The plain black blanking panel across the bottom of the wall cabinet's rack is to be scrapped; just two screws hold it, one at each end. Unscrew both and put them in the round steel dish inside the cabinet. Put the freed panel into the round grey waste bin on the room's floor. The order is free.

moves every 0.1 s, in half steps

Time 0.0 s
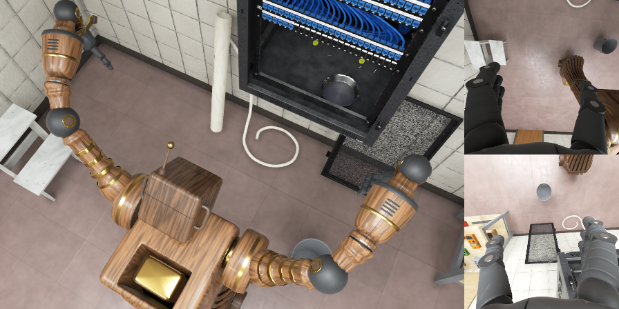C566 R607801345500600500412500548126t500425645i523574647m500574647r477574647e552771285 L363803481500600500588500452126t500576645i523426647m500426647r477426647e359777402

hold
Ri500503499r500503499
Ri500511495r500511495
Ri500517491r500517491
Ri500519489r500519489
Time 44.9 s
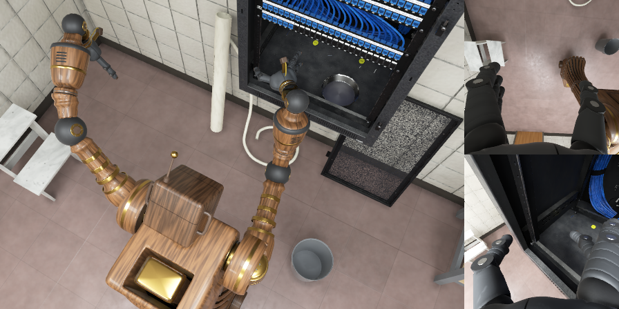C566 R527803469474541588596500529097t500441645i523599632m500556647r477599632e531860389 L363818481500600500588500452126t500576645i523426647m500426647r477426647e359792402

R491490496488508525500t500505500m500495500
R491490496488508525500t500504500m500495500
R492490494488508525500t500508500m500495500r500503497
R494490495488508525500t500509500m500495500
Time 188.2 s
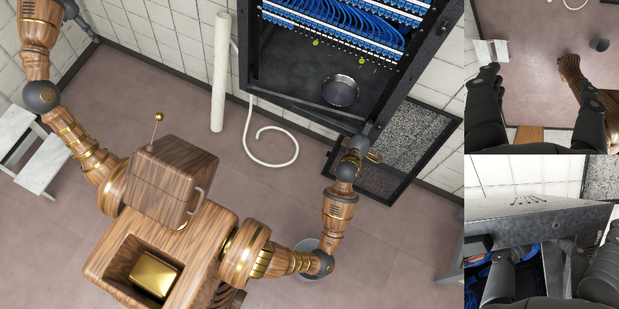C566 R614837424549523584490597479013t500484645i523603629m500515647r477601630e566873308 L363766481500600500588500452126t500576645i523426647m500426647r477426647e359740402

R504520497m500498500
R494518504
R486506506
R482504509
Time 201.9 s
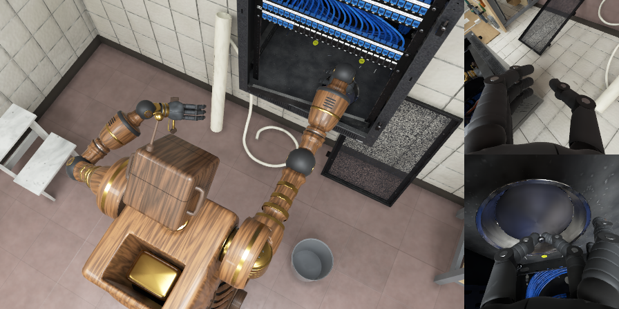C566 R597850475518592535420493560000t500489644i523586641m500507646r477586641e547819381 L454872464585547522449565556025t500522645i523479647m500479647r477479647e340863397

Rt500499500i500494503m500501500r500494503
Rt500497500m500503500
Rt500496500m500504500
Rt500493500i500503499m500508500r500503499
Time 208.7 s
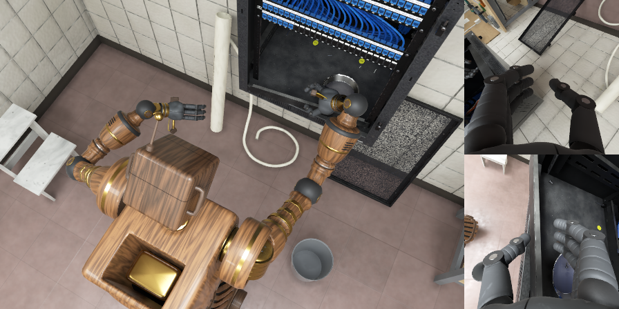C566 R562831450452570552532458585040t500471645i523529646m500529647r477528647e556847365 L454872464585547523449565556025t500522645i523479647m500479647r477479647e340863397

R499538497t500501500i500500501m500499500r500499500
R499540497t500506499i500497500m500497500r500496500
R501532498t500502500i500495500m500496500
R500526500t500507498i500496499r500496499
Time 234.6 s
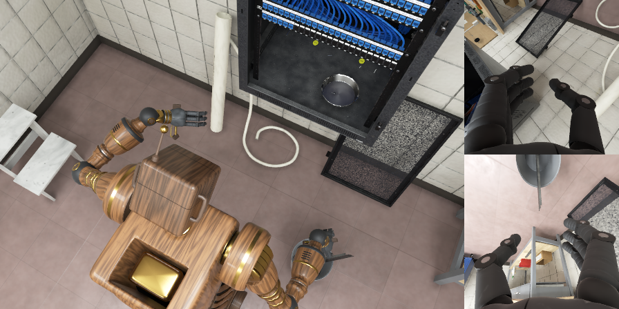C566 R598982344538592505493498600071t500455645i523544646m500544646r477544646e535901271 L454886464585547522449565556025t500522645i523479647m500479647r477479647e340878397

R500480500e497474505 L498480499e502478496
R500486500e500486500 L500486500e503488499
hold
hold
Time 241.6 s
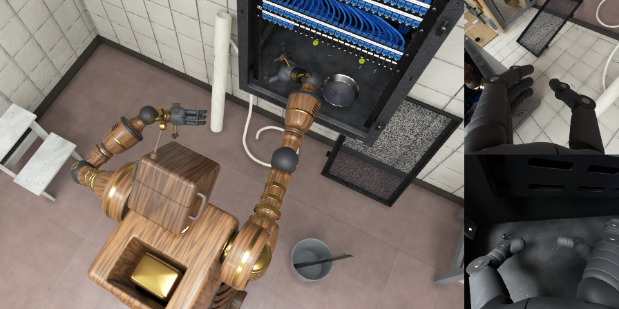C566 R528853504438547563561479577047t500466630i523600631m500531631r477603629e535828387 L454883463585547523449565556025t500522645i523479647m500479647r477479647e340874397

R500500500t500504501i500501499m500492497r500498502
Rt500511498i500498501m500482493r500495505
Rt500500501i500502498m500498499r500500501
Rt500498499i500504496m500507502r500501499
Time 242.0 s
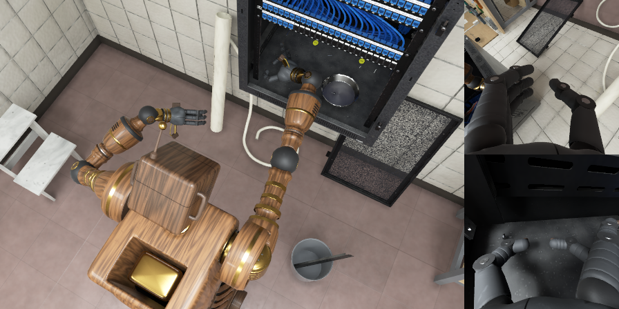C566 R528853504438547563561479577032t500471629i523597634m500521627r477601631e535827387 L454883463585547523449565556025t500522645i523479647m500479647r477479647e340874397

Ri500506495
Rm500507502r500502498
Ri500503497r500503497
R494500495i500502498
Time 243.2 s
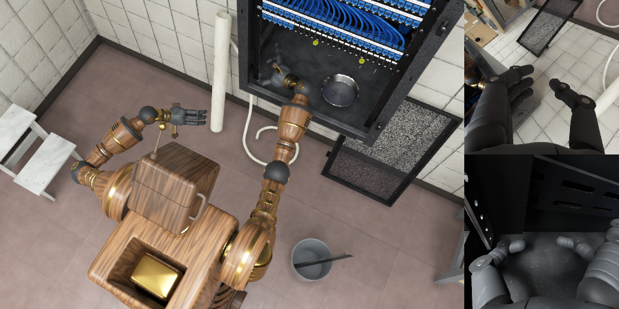C566 R520852502436534569560466573046t500467629i523602629m500531630r477600631e529850383 L454883463585547523449565556025t500522645i523479647m500479647r477479647e340874397

R484506501506500501500
R487500503506500501500
R488504501
R487504498497500501500
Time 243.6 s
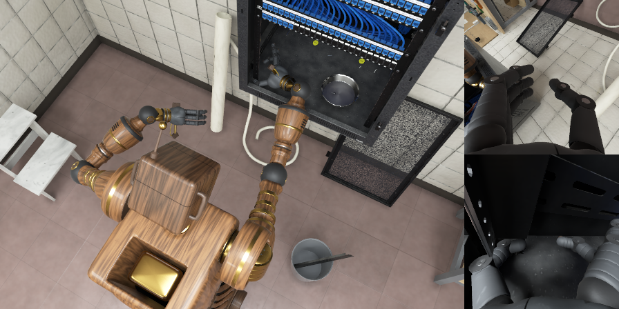C566 R517853502436532570560464572046t500467629i523602629m500531630r477600631e527854383 L454883464585547522449565556025t500522645i523479647m500479647r477479647e340874397

R488506501494500504500
R489508504489498504500
R491512505485498504500
R493512505483498503500
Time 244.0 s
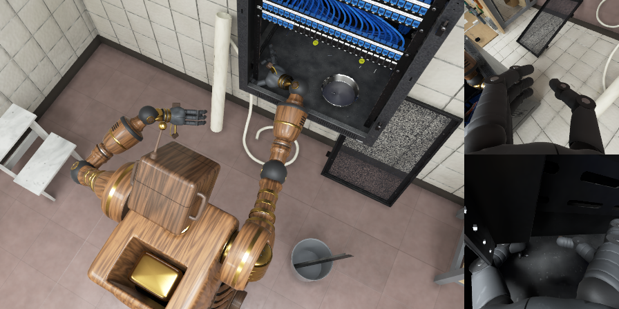C566 R515855503434536566560473575046t500467629i523602629m500531630r477600631e527850384 L454883464585547523449565556025t500522645i523479647m500479647r477479647e340874397

R494512504483498503500
R496510503480498504500
R501506503498500499500
hold
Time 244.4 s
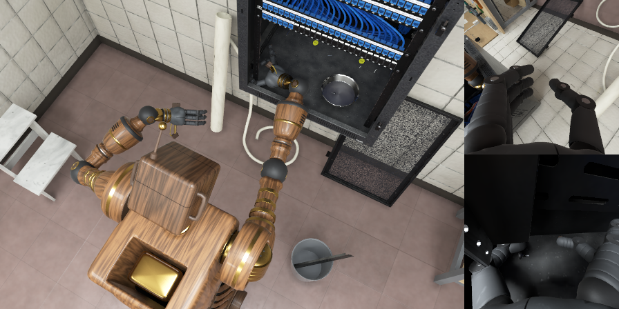C566 R514856503434538565560474576046t500467629i523602629m500531630r477600631e527848385 L454883463585547523449565556025t500522645i523479647m500479647r477479647e340874397

R500500500
hold
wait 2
R501502503496494500500
R500504504491490500500
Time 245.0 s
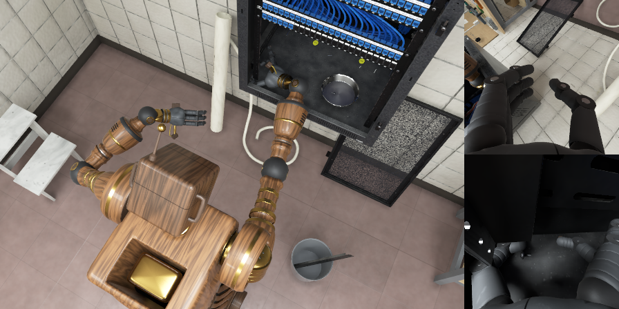C566 R514857502432539562558477578046t500467629i523602629m500531630r477600631e528845386 L454883462586547523449565557025t500522645i523479647m500479647r477479647e340874397

R508500511488496501500
R514506512483504503500
R513516504485506504500
R507500495493504501500 L499498497
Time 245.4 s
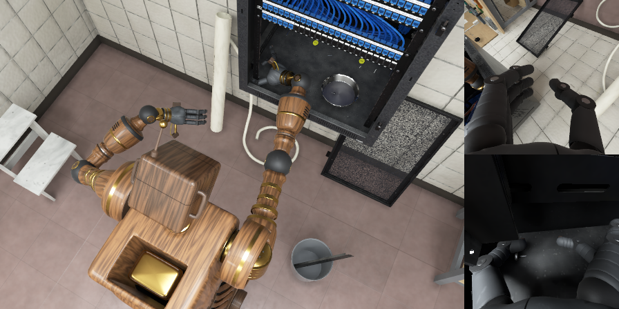C566 R516858504432544559559485579046t500467629i523602629m500531630r477600631e530837387 L455884464585547522449566556025t500522645i523479647m500479647r477479647e340875397

R504498491
hold
hold
hold
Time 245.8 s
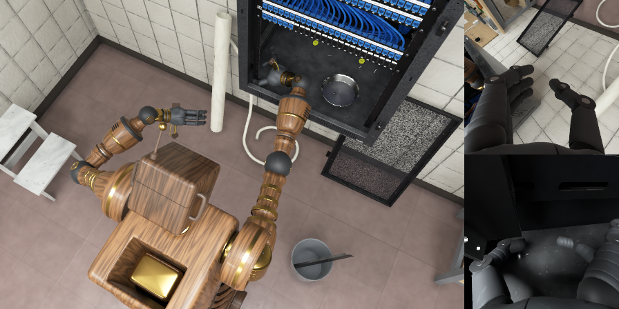C566 R516858503432544559559485579046t500467629i523602629m500531630r477600631e530837387 L454883463585547523449565556025t500522645i523479647m500479647r477479647e340874397

hold
hold
R497494496
R497496496 L501498498
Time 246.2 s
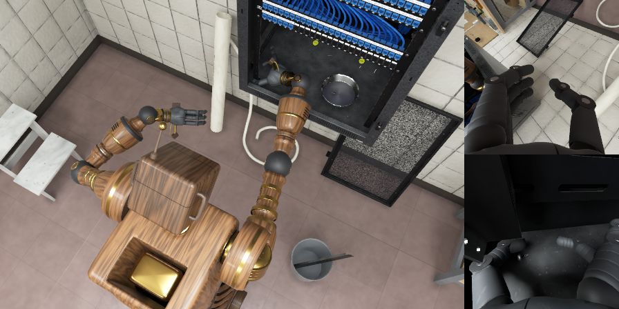C566 R516857503432544559559485579046t500467629i523602629m500531630r477600631e530837387 L454883463585547523449565556025t500522645i523479647m500479647r477479647e340874397

hold
hold
hold
R504498500498502499500
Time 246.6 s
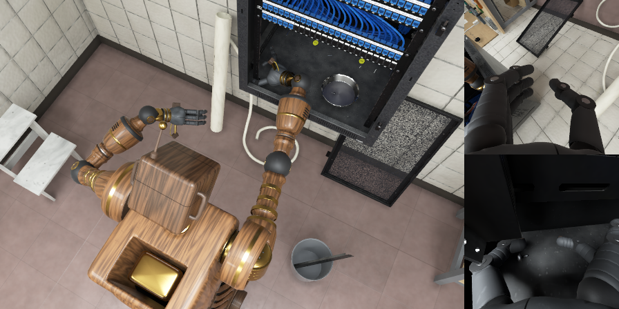C566 R516858503433545559560486579046t500467629i523602629m500531630r477600631e529838387 L454883464585547522449565556025t500522645i523479647m500479647r477479647e340874397

R510498498498504499500
R514500498
R515502496498502499500
R515498496497502496500
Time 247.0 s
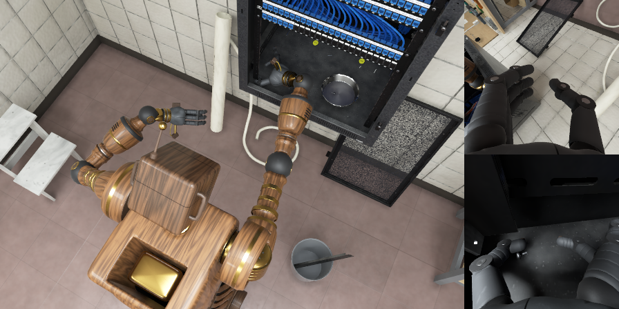C566 R519858503434546560561486578046t500467629i523602629m500531630r477600631e530838387 L454883464585547523449565556025t500522645i523479647m500479647r477479647e340874397

R515500496
R515498496499500497500
R516498495
R516498495496502496500
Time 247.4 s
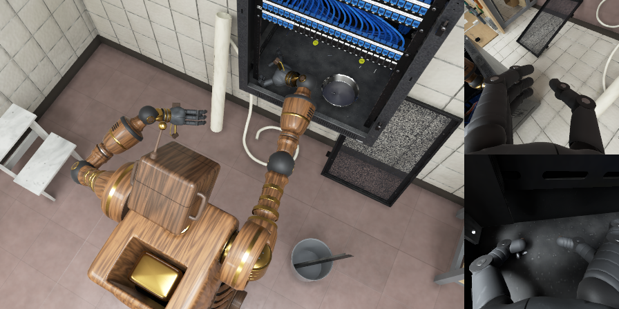C566 R523858502436548559561486578046t500467629i523602629m500531630r477600631e532836387 L454883463585547523449565556025t500522645i523479647m500479647r477479647e340874397

R516500495492504494500
hold
hold
R500500500501500498500
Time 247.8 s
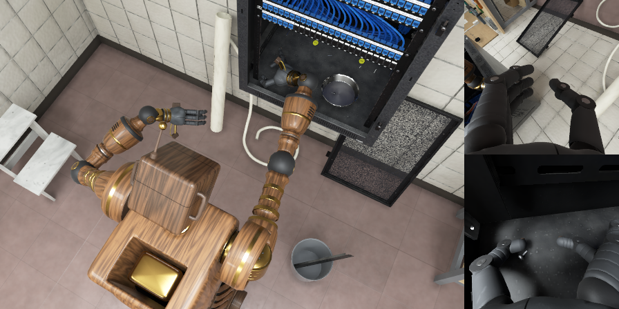C566 R525858502438552559562487577046t500467629i523602629m500531630r477600631e532836387 L454883464585547523449565556025t500522645i523479647m500479647r477479647e340874397

hold
hold
hold
hold
hold
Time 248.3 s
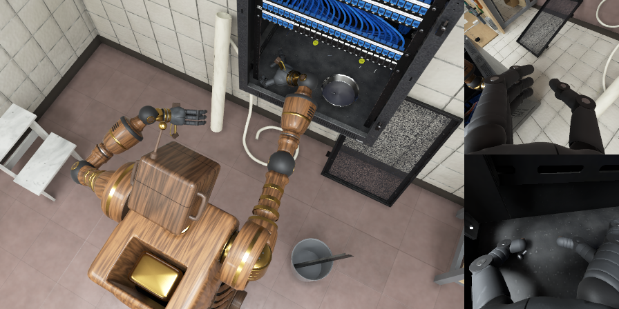C566 R525858502438552559562486577046t500467629i523602629m500531630r477600631e532836387 L454883464585547523449565556025t500522645i523479647m500479647r477479647e340874397

R505498498
R512498495
R516500495496502498500
R517500493
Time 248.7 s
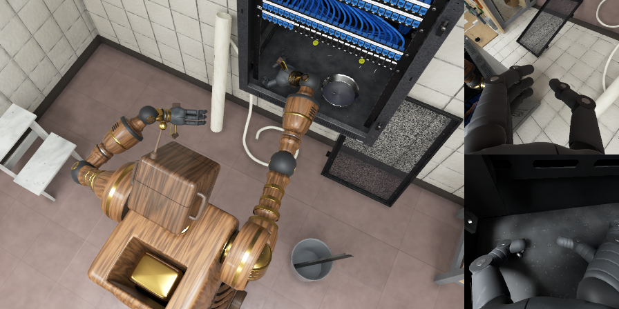C566 R527858501439553559563487577046t500467629i523602629m500531630r477600631e533835386 L454883464585547523449565556025t500522645i523479647m500479647r477479647e340874397

R517498493499500497500
R517500493499500497500
R518498491
R520498492
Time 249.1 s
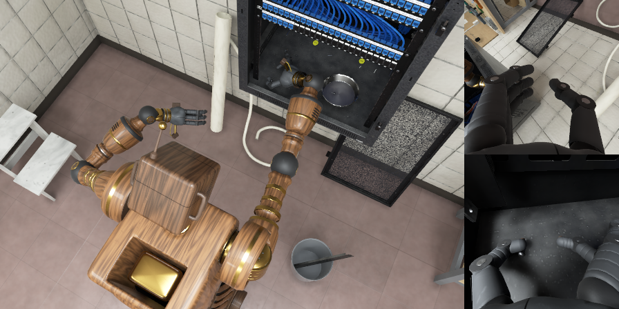C566 R531858499440554559562486577046t500467629i523602629m500531630r477600631e535835386 L454883464585547523449565556025t500522645i523479647m500479647r477479647e340874397

R519498494
R514498494
R503494495496502500500
R493486496490504497500
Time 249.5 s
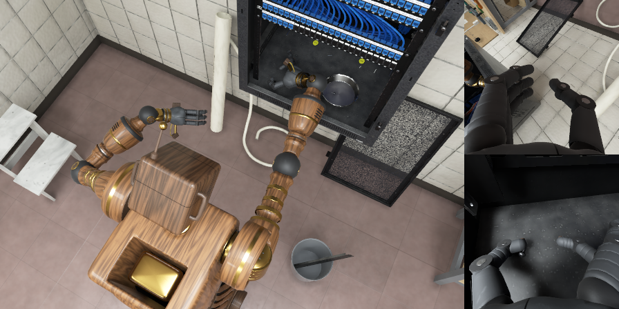C566 R534857498440556558563488576046t500467629i523602629m500531630r477600631e537835385 L455883463585547523449565556025t500522645i523479647m500479647r477479647e340874397

R487482496485506495500
R487484496479508494500
R487486494475512492500
R491486491472516489500t500502500r500502498
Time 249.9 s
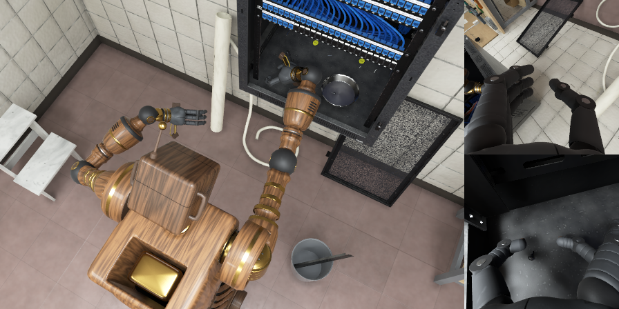C566 R531854497448568552569497573046t500467629i523602629m500531630r477600631e534831387 L454883464585547523449565556025t500522645i523479647m500479647r477479647e340874397

R492488489470518488500m500498500r500504497
R495490488469520487500t500504500m500496500r500503498
R495496487470522485500t500505499i500499501m500494498r500502498
R499498484472526484500t500504500i500501500m500497500
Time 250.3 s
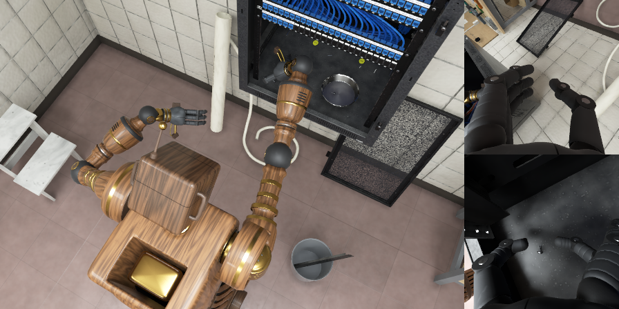C566 R531853495462582543578504562040t500470629i523602629m500528630r477602629e529824389 L454883464585547523449565556025t500522645i523479647m500479647r477479647e340874397

R502502483473528482500t500504499i500499501m500495499
R505504485476530481500t500508498i500496503m500488496r500498502
R507506486478530480500t500499500i500499500m500499500r500502498
R508510484483528480500t500505499i500499500m500492498r500501499
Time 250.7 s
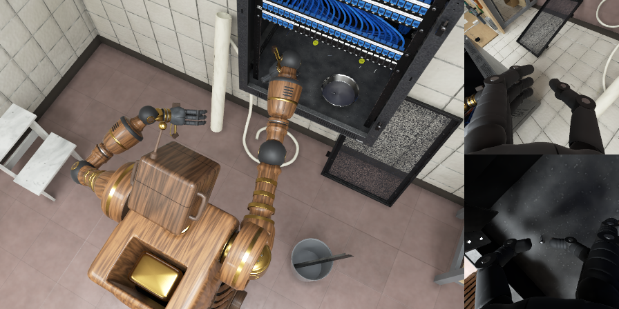C566 R532855491485594532592501539027t500475628i523597634m500520628r477599632e524821391 L454883464585547523449565556025t500522645i523479647m500479647r477479647e340874397

R508508488486526482500t500500501i500505495m500502503r500503497
R509510491489524486500t500502500i500505496m500496500
R507502495494514490500t500508497i500503498m500488495r500500499
Rt500501500i500506494m500502501r500503497
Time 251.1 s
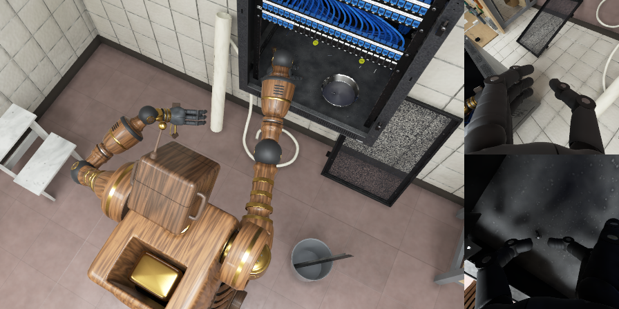C566 R534856489498596527596494526017t500479627i523599632m500514627r477597634e520821391 L454883464585547523449565556025t500522645i523479647m500479647r477479647e340874397

Ri500503497r500503498
Rt500497502i500503497r500502498
R498500499500496500500t500499502m500503502r500504496
R496504504502486501500t500500501r500504497
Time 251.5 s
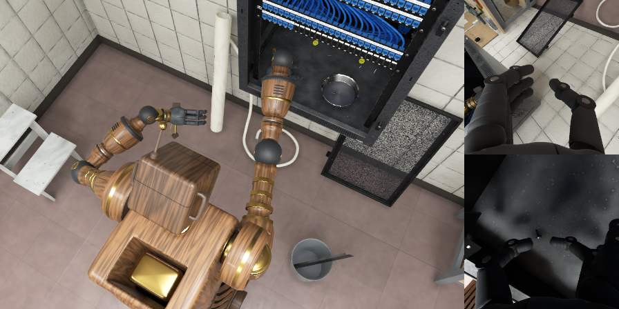C566 R534856489497596527596494529025t500477629i523602629m500520630r477600632e520821391 L454883463585547523449565556025t500522645i523479647m500479647r477479647e340874397

R494508508506476501500t500501500
R495510506506474501500
R496512504504478500500
R497510501503488499500
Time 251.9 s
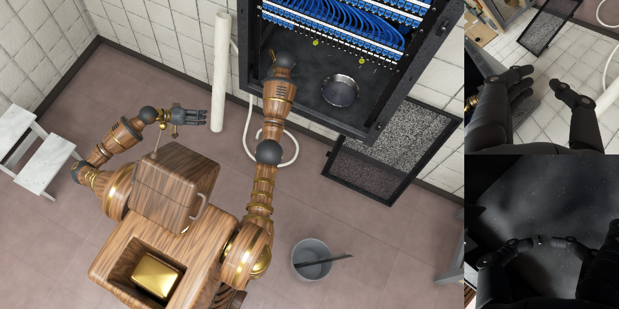C566 R533859491492595530589493545024t500478629i523602629m500520631r477603629e521822391 L454883464585547523449565556025t500522645i523479647m500479647r477479647e340874397

R498512499500496500500
R497508501
R500504500
R500504500
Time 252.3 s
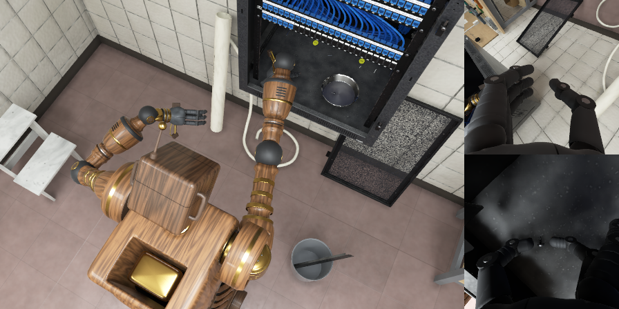C566 R533860491492595530589493546024t500479628i523602629m500520631r477603629e521823391 L454883463585547523449565556025t500522645i523479647m500479647r477479647e340874397

hold
hold
Rt500503501m500496500
Rt500504501m500495500
Rm500495500
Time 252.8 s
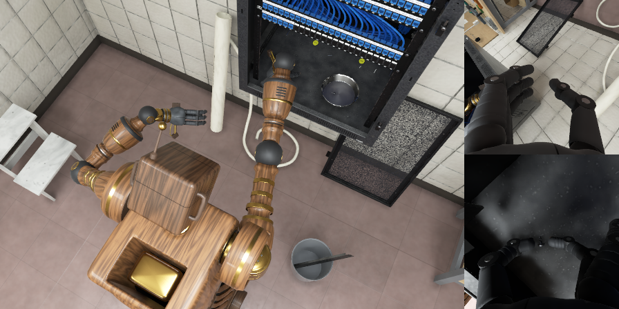C566 R532860491492595530589493546018t500481629i523602629m500517631r477603629e521822391 L454883463585547523449565556025t500522645i523479647m500479647r477479647e340874397

Rt500503501m500495500
Rt500503500m500495500
Rm500495500
Rt500503500m500495500
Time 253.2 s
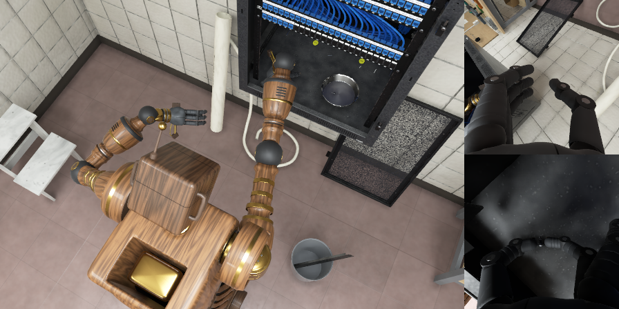C566 R532860491492595530589493546010t500484628i523602629m500511631r477603629e521822391 L454883463585547523449565556025t500522645i523479647m500479647r477479647e340874397

Rt500503501m500495500
Rt500504501m500495500
Rm500495500
Rt500504500m500496500
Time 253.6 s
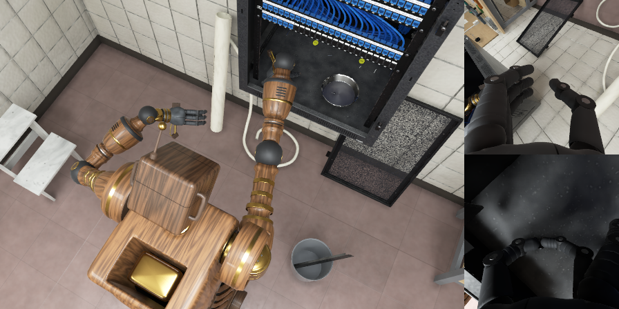C566 R532860491492595530589493546001t500488629i523602629m500506631r477603629e521822391 L454883463585547523449565556025t500522645i523479647m500479647r477479647e340874397

Rt500504500
Rt500499500m500499499
Rt500501499i500498502m500495497r500497502
Rt500502498i500494505m500494496r500494505
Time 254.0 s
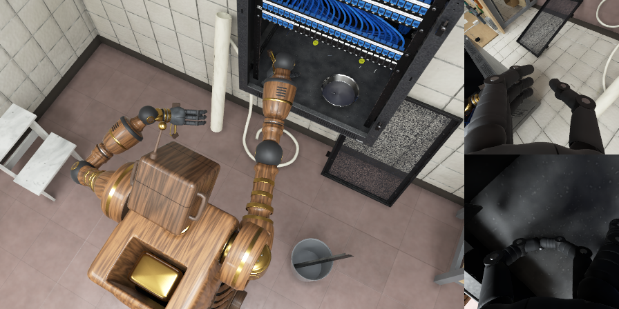C566 R533860491492595530589493546000t500489628i523602630m500505630r477601630e521822391 L454883463585547523449565556025t500522645i523479647m500479647r477479647e340874397

Rr500494505
Ri500494505r500494505
R501498498i500494505m500495498r500494505
R499494497i500493505r500494505
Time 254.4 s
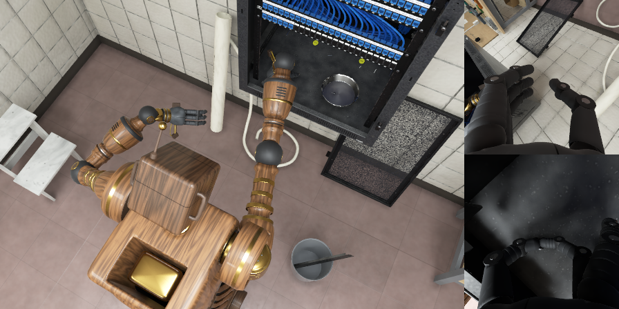C566 R533860490492595530589493546000t500489628i523595636m500504630r477597634e521823391 L454883463585547523449565556025t500522645i523479647m500479647r477479647e340874397

R498490499i500493505r500494505
R498486499r500493505
R500480500t500502499i500496503m500497498r500497502
R500482500i500499500m500498498r500501499
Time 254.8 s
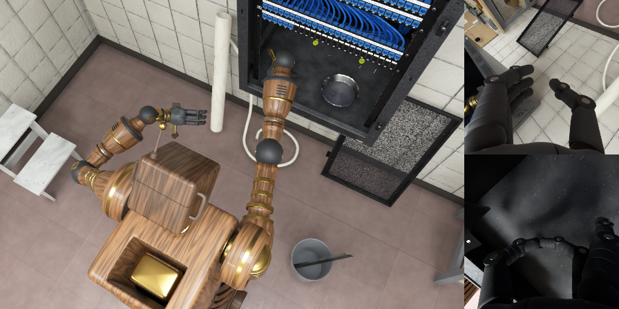C566 R533857491492595529589493545000t500489628i523589640m500504631r477591639e521820391 L454883464585547523449565556025t500522645i523479647m500479647r477479647e340874397

R501488498i500501499r500501499
Ri500503498m500498499
Rt500501499i500502499
hold
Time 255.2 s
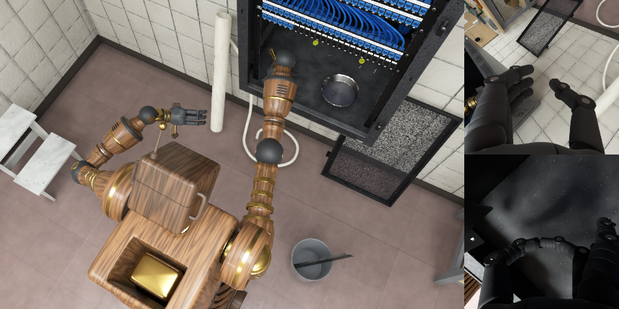C566 R533856490492595529589493545000t500489628i523590639m500504631r477591638e521819391 L454883464585547523449565556025t500522645i523479647m500479647r477479647e340874397

Rt500502499i500500499r500499500
hold
R500500500
R500506500
R500508500
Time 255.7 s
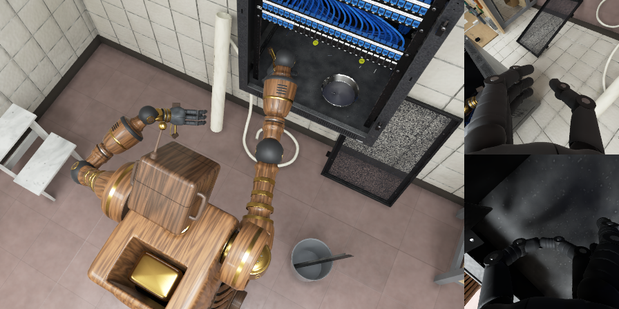C566 R533857491492595530589493545000t500489628i523590638m500504631r477590638e521819391 L454883463585547523449565556025t500522645i523479647m500479647r477479647e340874397

hold
hold
hold
R507494495
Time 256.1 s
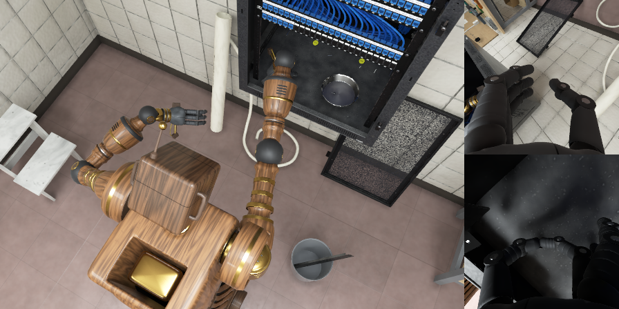C566 R533857491492595529589493546000t500489628i523590638m500504631r477590638e521820391 L454883464585547523449565556025t500522645i523479647m500479647r477479647e340874397

R517488493
R529486492
R537484489502502501500
R543480485
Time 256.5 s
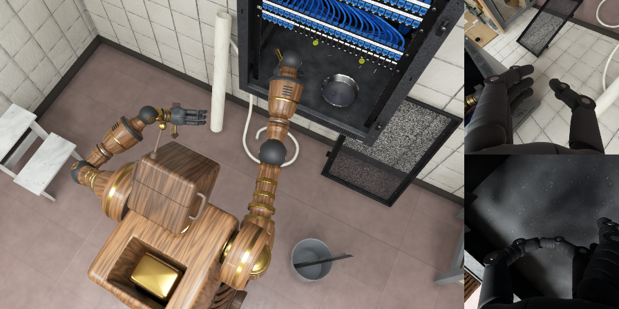C566 R539854489492595530589493545000t500489628i523590638m500504631r477590638e524821390 L454883464585547522449565556025t500522645i523479647m500479647r477479647e340874397

R548478484500504500500
R558474482502506501500
R563474480503506499500
R569474478503508499500
